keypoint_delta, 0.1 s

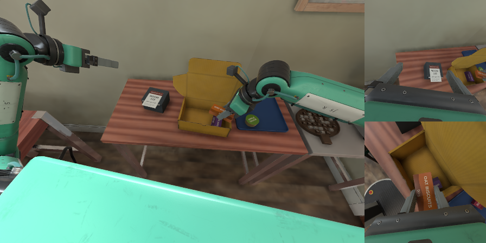R 158 421 344, -35 91 23, 55 0 84, 43. L -268 267 435, 44 61 66, 88 -12 -46, 110. Base. Camera 532, 0 81 58, 100 0 0

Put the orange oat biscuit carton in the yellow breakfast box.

R472500516501499485479500486 L500500500 B500500500
